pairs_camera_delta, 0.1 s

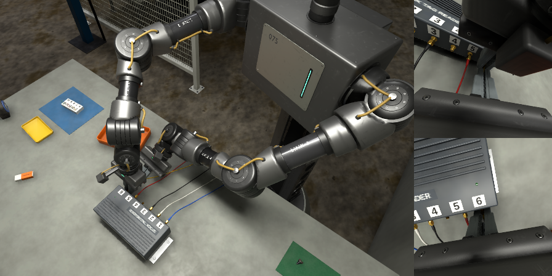R -261 171 971, -16 67 73, -78 -54 32, 8. L -241 152 984, -64 76 4, -75 -64 14, 1. Base. Camera 1786, 0 -59 -81

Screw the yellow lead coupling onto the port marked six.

R: position x=-1 y=+0 z=+4 rotation rx=-15.7 ry=+16.5 rz=-11.9 grip=-8 | L: position x=+0 y=+1 z=+0 grip=-1 | base forward=+0 left=+0 turn_left=+0.0
